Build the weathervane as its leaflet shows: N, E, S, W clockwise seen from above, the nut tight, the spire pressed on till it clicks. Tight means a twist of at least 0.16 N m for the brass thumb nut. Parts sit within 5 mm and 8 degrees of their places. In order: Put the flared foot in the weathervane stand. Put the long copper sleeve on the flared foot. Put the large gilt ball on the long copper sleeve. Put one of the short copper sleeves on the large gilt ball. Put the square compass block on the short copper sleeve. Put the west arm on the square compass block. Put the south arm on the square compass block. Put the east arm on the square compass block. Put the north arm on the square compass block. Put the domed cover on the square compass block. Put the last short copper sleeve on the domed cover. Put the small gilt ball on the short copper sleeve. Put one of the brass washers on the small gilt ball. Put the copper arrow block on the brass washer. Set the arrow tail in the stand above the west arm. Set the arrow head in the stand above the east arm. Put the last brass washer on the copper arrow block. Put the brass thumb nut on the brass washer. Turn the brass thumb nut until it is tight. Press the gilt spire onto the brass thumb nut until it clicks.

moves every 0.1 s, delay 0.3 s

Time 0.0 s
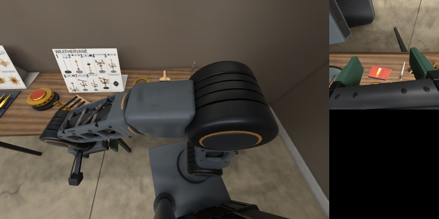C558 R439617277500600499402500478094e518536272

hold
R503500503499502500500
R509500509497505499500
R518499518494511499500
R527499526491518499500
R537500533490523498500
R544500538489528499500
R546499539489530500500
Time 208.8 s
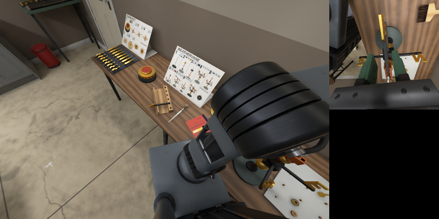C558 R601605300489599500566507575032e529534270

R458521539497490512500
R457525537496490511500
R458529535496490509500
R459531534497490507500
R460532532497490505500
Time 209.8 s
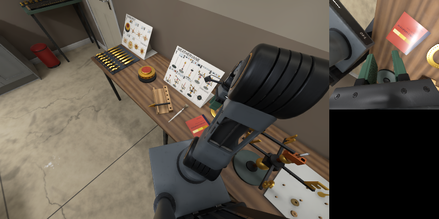C558 R555632340465591477528534590032e541537289

R460533530504489496500
R458534531505489494500
R459533531506489493500
R459532530508489494500
R458533530509489494500
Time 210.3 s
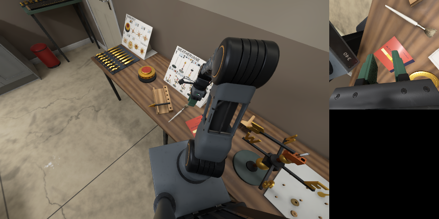C558 R532650357478594475511528595032e537544308

R457533530511489493500
R457532530512489493500
R460528526511490495500
R464524522510491497500
R474517515508493498500
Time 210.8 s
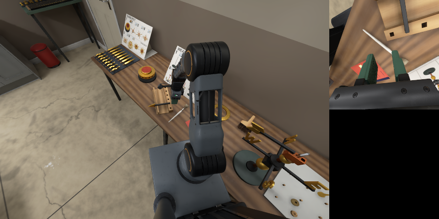C558 R509668373495599488493512599032e522555323

R485511509506496499500
R493505505503498500500
hold
hold
hold
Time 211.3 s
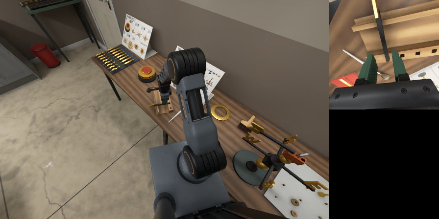C558 R496676380500600500483500598032e514561327

R499504500
R499509500
R499516500
R499520500
R500521501
R500519500
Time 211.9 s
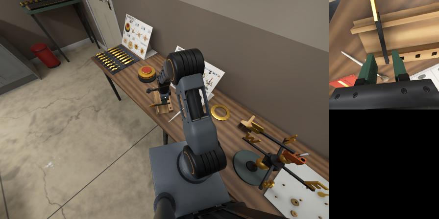C558 R496678380499600500483500598032e514563328

R500512500
R500506500
hold
R500501500
R500500500501499500468
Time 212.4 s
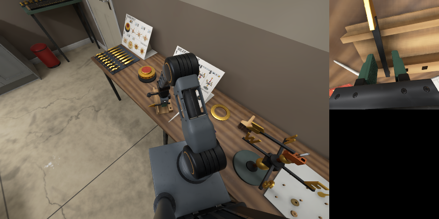C558 R496688381499600500483500598032e512569333

hold
R500499500500500500500
R500500500
hold
hold
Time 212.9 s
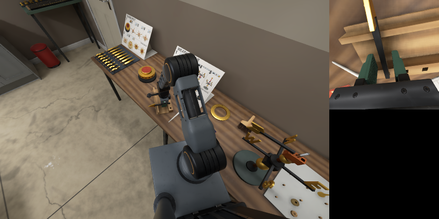C558 R496689380499600500482499598026e512569333

hold
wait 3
R500498500
R500494500
R500487500
R501481500
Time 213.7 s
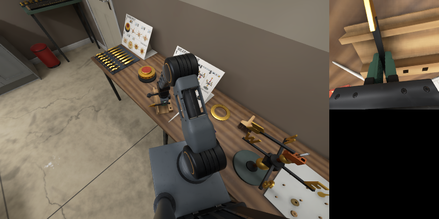C558 R496689380499600500482500598009e512569333

R504472499499499500500
R509465497498497500500
R520464494497493500500
R532467490495488500500
R544473486494483500500
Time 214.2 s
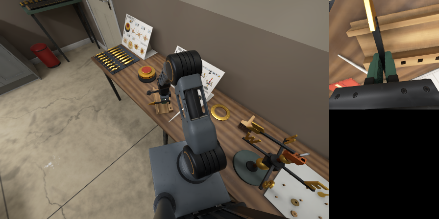C558 R497678380499600500481500598009e515561327

R553479483493480501500
R556482482493478503500
R557482481494477504500
R556483480496476504500
R556483480497476504500
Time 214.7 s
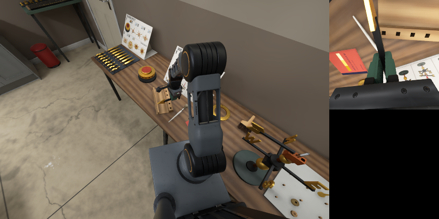C558 R519662373499599490453508588009e529550318

R556482480497477505500
R556482480498476505500
R556482479500476504500
R555482478500476504500
R555481476500476504500
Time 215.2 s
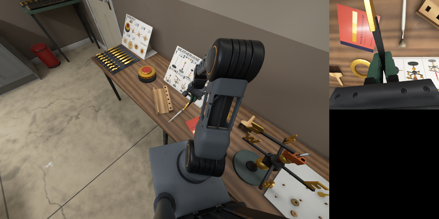C558 R550652363495598483419506558009e541544308

R555481475501476504500
R553481474502476503500
R551481471502477503500
R549482467501479503500
R547482464501480503500
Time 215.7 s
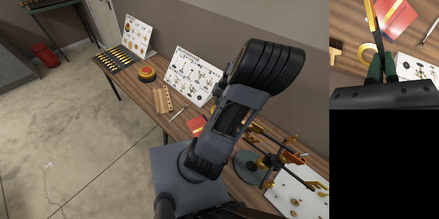C558 R580642350494599484401497516009e549541298

R543482460501481504500
R540483456501483504500
R538482453501484504500
R534483452501485504500
R532484451502487503500
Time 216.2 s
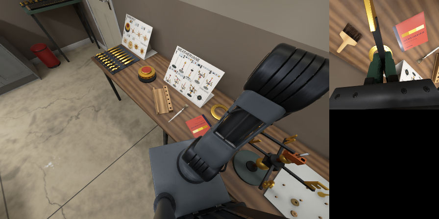C558 R606631330493599486403490477009e554539288

R531484449504487502500
R530483448505487501500
R529483447505488500500
R528484447505489499500
R527485449505489497500
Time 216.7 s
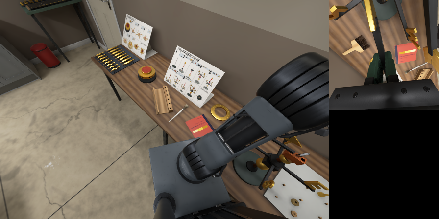C558 R624622303491599490414487451009e556538279

R524486452504490496500
R520487459504492495500
R514491471503494496500
R509494481501496497500
R505498491
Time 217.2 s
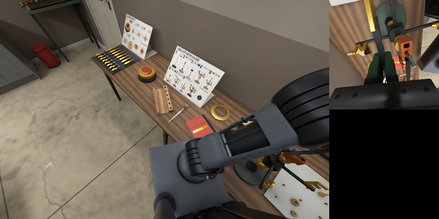C558 R638613276496600499425496434009e559539271

hold
R500500500
hold
hold
R498500498
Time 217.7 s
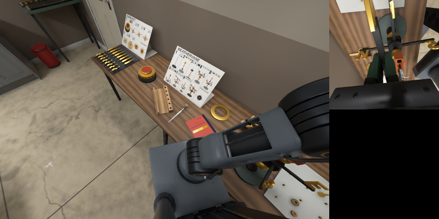C558 R642611268500600501428501430009e559539270

R496501496
R493501493
R490501490500501500500
R489503490
R490504491
R494505494
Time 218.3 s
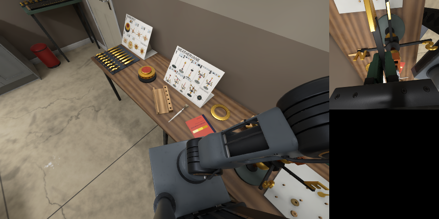C558 R639612265500600501428501431009e557538269

R497505497
R499506499
R499506500
R500504500
R500502500
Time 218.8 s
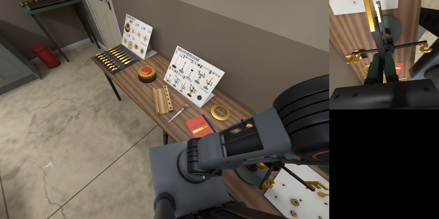C558 R636615262500600501428501431009e555538269

R500501500
hold
hold
hold
R500504501
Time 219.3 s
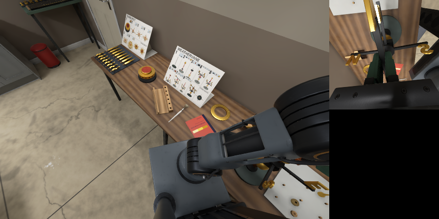C558 R636616262500600501428501431009e556538269

R500508501
R500510500
R499509500
hold
hold
R500501501
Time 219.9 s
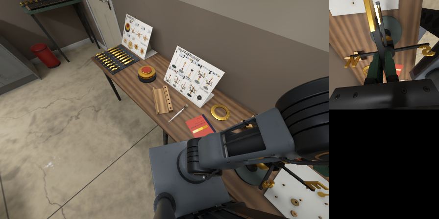C558 R636620262500600501427501431009e557538269

hold
R500501501500500500517
hold
hold
hold
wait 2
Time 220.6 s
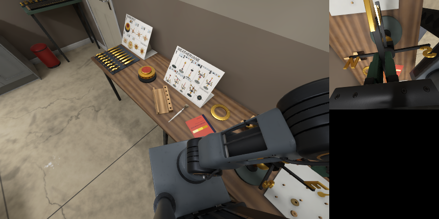C558 R636620263500600501428501431013e557538269

hold
hold
R500496499
R501491498
R503483497
R505476496
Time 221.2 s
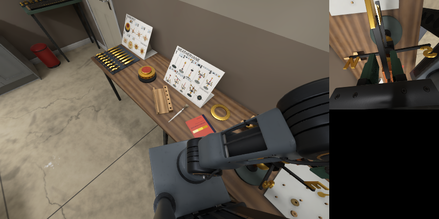C558 R636620262500600501427501431026e557538269

R505472495
R505472494
R504477495
R503485497
hold
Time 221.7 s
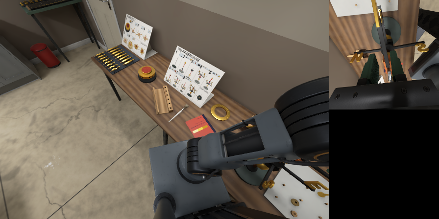C558 R638607260500600501428501431026e555538268

R500499499
hold
R500500500
hold
B494500500
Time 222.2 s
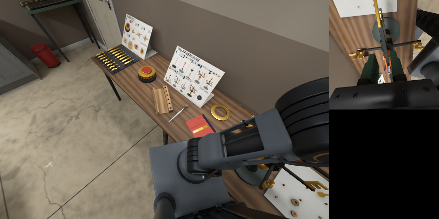C558 R639603259500600501428501431026e555538268

B482500500
B470500503
B459499509
B451499510
B443498508
B439498507
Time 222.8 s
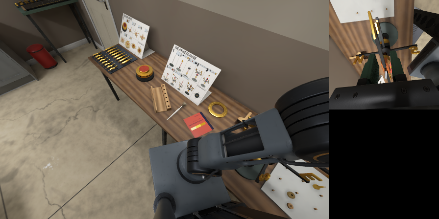C558 R639603259500600501428501431026e556538266

B437498505
B438498503
B441498502
B449498500
B456498499
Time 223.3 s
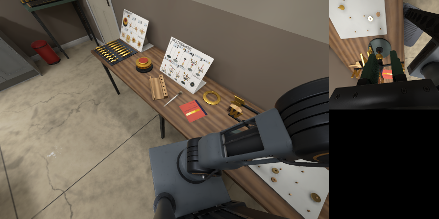C558 R639603259500600501428501431026e556538264

B467498498
B479498497
B491498496
hold
hold
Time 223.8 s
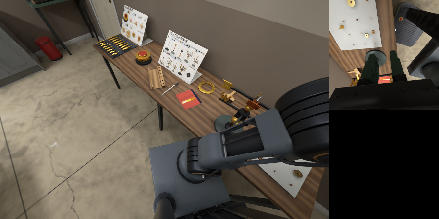C558 R639603259500600501428501431026e555538268

hold
hold
hold
R505506500498498498530 B500500500
R511514499495496496500
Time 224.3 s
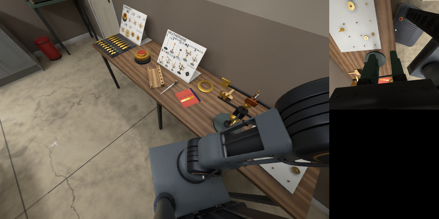C558 R639603259500600501428501431026e555538268

R519525498491492493500
R527534497487488490500
R535543498485484487500
R540548499485480485500
R540550501487478485500
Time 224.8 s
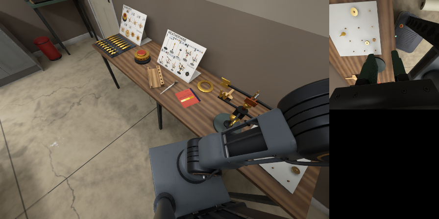C558 R646611258508599491434499425039e560539269

R539550502490476484500
R539551504493474484500
R538551506496474485500
R534548507499474486500
R530543508501475487500
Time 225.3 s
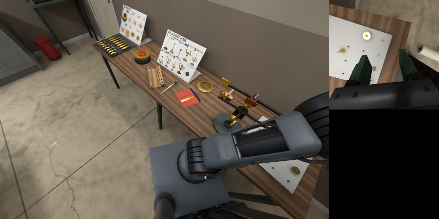C558 R667638258542588478467492406056e577548270

R526541508504475487500
R522540510506475489500
R514534509506479492500
R508524506505485494500
R504513503504491496500
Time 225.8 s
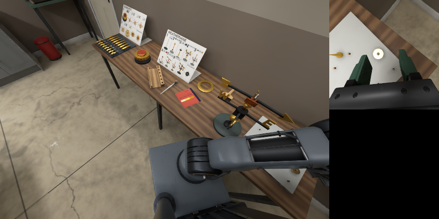C558 R684664262566575506513496401056e595565264

R501504501502496498500
R500500500
hold
hold
R503502503
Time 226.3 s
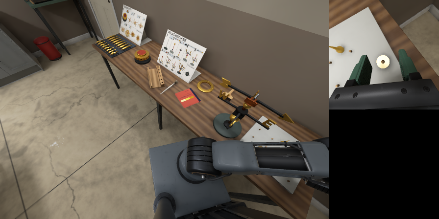C558 R687673265569568524533500405056e599572261

R505506506
R506513508
R506519509
R505524507
R503526505
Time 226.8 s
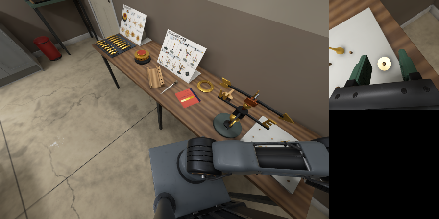C558 R689676267569568524533500405056e601575262

R501523502
R501517500
R500511500
R500506500
hold
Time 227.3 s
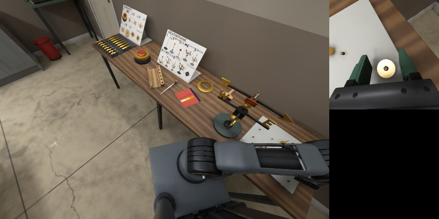C558 R690689270569568524533500405056e606585263

hold
R500500500500500500460
R499500500500500500460
R499500500500500500460
hold
R500500500500500500460
R500500500500500500460
